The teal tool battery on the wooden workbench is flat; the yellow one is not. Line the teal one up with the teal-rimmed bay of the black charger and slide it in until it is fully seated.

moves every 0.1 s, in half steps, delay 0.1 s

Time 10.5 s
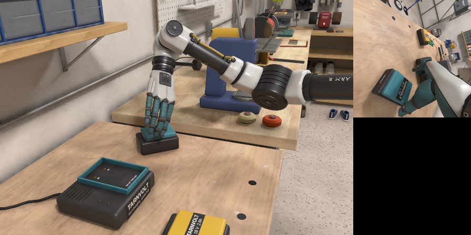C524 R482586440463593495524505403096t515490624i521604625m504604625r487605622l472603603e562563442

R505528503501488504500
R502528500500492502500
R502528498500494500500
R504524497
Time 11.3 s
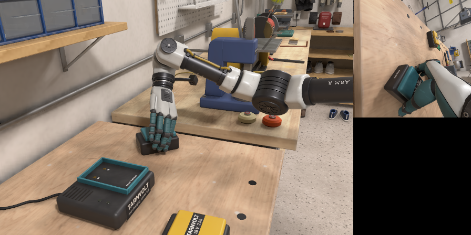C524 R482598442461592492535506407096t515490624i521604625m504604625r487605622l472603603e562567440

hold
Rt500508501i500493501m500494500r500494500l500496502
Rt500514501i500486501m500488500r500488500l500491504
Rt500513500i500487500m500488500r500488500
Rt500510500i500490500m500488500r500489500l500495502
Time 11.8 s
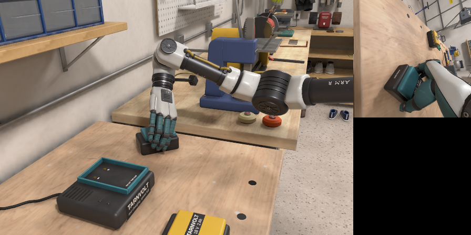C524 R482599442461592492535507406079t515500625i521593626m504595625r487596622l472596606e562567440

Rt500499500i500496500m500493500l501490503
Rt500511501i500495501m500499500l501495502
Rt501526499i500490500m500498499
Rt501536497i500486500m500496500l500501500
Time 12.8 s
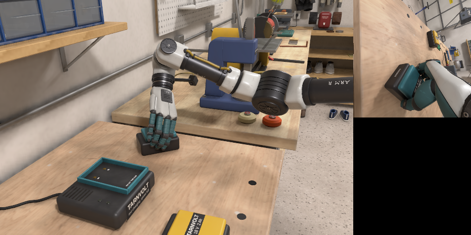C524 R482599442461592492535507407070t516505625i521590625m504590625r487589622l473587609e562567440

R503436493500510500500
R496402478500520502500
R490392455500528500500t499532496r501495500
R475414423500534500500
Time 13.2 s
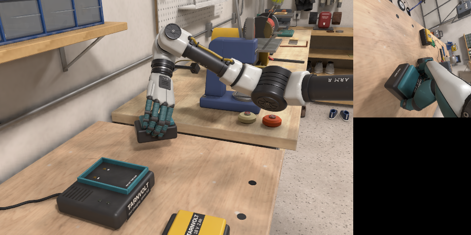C524 R481588441461592495528507404070t517505625i521590625m504590625r487589622l473587609e562564442

R462452395500536498500
R455482380500538498500
R454490376500540500500
R459494377500542502500
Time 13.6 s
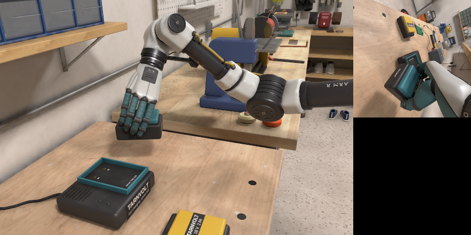C524 R472577419462592507499507400070t516505625i521590625m504590625r488589622l473587609e556568434

R461496379499540504500
R468500396499534504500
R473506415499528504500
R482512442500522502500t498532496m501491499
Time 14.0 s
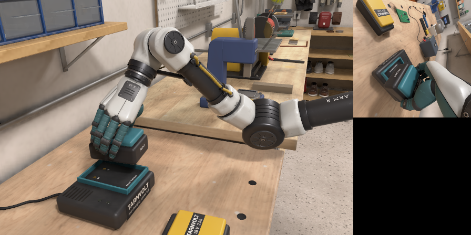C524 R464578396464592516472506404070t516505625i521590625m504590625r488589622l473587609e549577415

R492516465502514500500
R499510482
hold
hold
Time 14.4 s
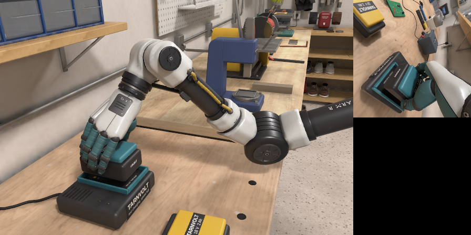C524 R462581389466592520464507407070t515505625i521590625m505590625r488589622l473587609e548581405

hold
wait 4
R502494502
R501498504
R501502504
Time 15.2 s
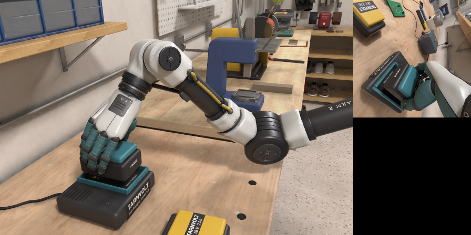C524 R461581390465592520464507407070t515505625i521590625m505590625r488589622l473587609e548581405

R502506502
R504506499
R504504499
R504504499
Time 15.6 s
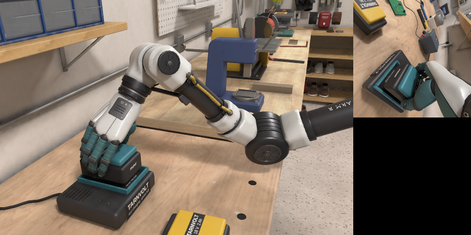C524 R461584390465592520464507407070t515505625i521590625m505590625r488589622l473587609e548582406

R504506499
R504506497
R504504497
R504506497
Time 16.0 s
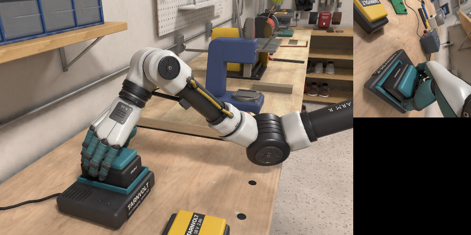C524 R461586390465592520464507407070t515505625i521590625m505590625r488589622l473587609e549583406

R504506499
R504506499
R504510499
R502494500500500500500
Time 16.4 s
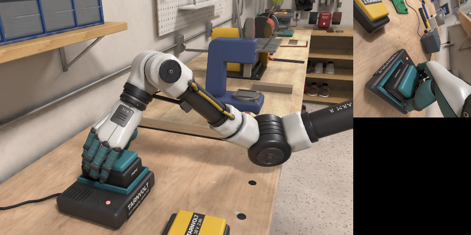C524 R461587391465591520464506407070t514504625i521590625m505590625r488589622l473587609e550584407

R502494498t502533496i499483500m500492500
hold
hold
hold
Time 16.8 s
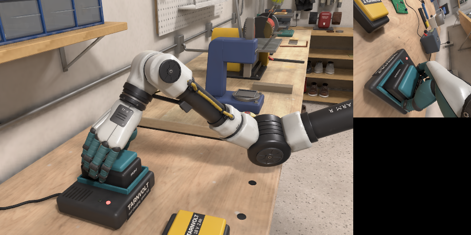C524 R461587390465592519464506407070t515504625i521590625m504590625r488589622l473587609e550584407

hold
Rt501530496r500495500
R502498500500500498500t500515500i500492501m500496500r500498500
Rt500499500i500501500m500501500r500501500
Rt500498500i500502500m500503500r500503500
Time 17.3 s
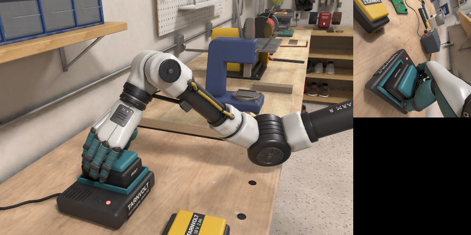C524 R461587391465592519464506407071t515504625i521591626m504590626r488589622l473587609e550584407

Rt500496500i500504500m500505500r500505500l501502500
Rt500489500i500511500m500511500r500512500l500512496
Ri500507500r500511500
Ri500505499l499509496
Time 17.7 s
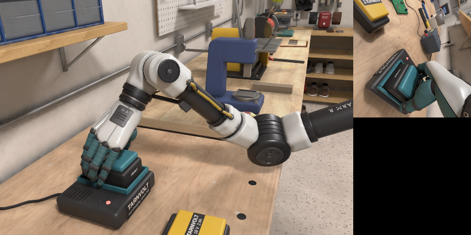C524 R461588391466592519464506407090t515494625i521601626m504599626r488599622l473595607e550583407

Rl499505498
R504484497
R505470493
R514450489500502502500
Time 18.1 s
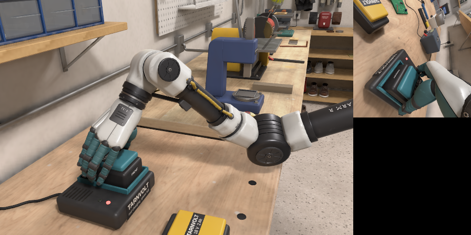C524 R461586390466592519464506407094t515491624i521599626m504602626r488603622l472601604e549583407

R528436487498502502500
R546430484
R564430481500500500500
R567442476
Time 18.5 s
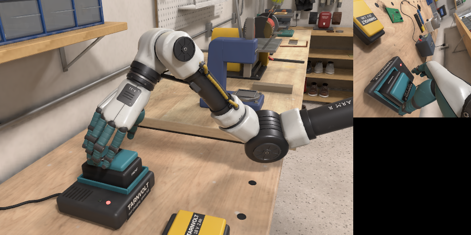C524 R468574387465592519464505407094t515491624i521599626m504602626r488603622l472601604e548581407

R555462478502500498500
R536482484
R517492491
hold
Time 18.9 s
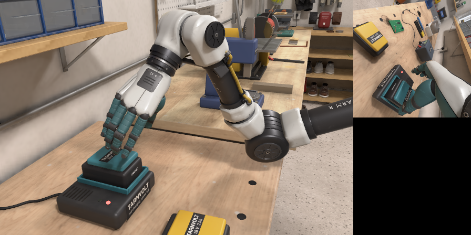C524 R477567384466592520464506407094t515491624i521599626m504602625r488603622l472601604e549581407

hold
hold
hold
hold
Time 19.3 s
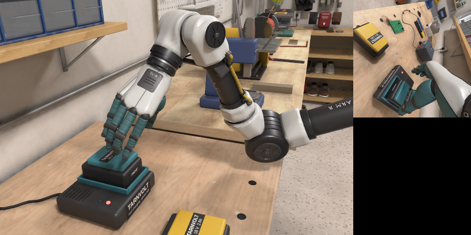C524 R478567384466592520464506407094t515491624i521599626m504602625r488603622l472601604e549581407

hold
hold
hold
hold
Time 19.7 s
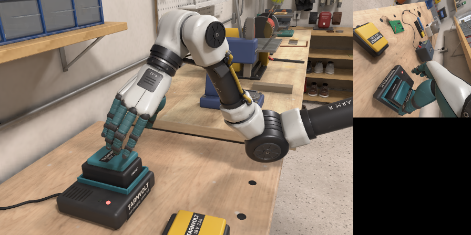C524 R477567384466592520464506407094t515491624i521599626m504602625r488603622l472601604e549581407

done
